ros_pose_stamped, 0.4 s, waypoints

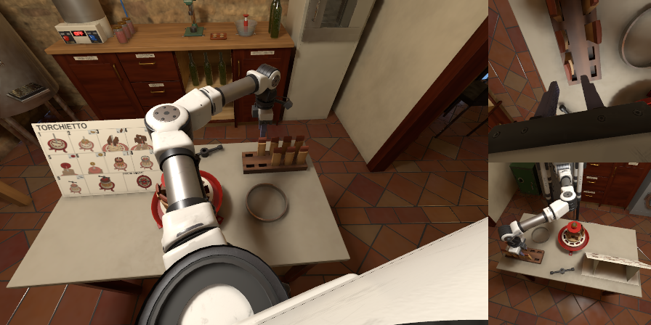R 778 -288 177, -1 1 -100, -97 26 1, 38. Base. Camera 242 -25 694, 60 -21 -77, -33 -95 0
pose: {position: {x: 0.7778, y: -0.2876, z: 0.1767}, orientation: {x: -0.610, y: 0.792, z: 0.005, w: 0.000}}
gripper: {position: 0.0375}
base: {forward: 0.0000, left: 0.0000, turn_left: 0.000}

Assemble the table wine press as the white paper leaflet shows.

pose: {position: {x: 0.7795, y: -0.2881, z: 0.1371}, orientation: {x: -0.610, y: 0.792, z: 0.002, w: 0.002}}
gripper: {position: 0.0000}
